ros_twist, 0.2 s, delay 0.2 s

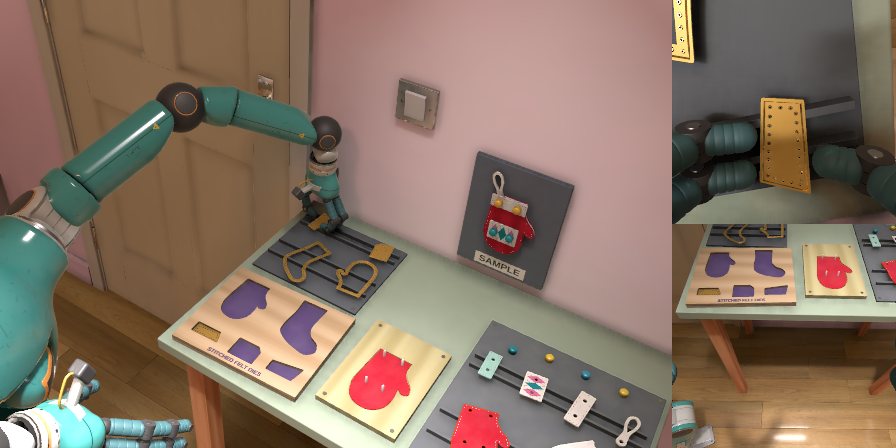R 406 -102 287, 26 76 -60, 96 -28 6, 126, tips 0 -75 146, 12 74 147, -12 74 147. L 450 651 9, 0 -1 -100, -84 55 -1, 29, tips 0 24 129, 12 -22 131, -12 -22 130. Base. Camera 755 -579 1053, -16 75 -64, 97 25 4

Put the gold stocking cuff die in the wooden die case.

right_twist: {linear: {x: 0.000, y: 0.000, z: 0.000}, angular: {x: 0.00, y: 0.00, z: 0.00}}
right_gripper: {position: 0.126}
right_thumb: {thumb_x: 0.000, thumb_y: 0.000, thumb_z: 0.000}
right_index: {index_x: 0.000, index_y: 0.000, index_z: 0.000}
right_middle: {middle_x: 0.000, middle_y: 0.000, middle_z: 0.000}
left_twist: {linear: {x: 0.000, y: 0.000, z: 0.000}, angular: {x: 0.00, y: 0.00, z: 0.00}}
left_gripper: {position: 0.016}
left_thumb: {thumb_x: 0.000, thumb_y: -0.015, thumb_z: 0.000}
left_index: {index_x: 0.000, index_y: 0.013, index_z: -0.001}
left_middle: {middle_x: 0.000, middle_y: 0.021, middle_z: -0.001}
cmd_vel: {linear: {x: 0.000, y: 0.000}, angular: {z: 0.00}}
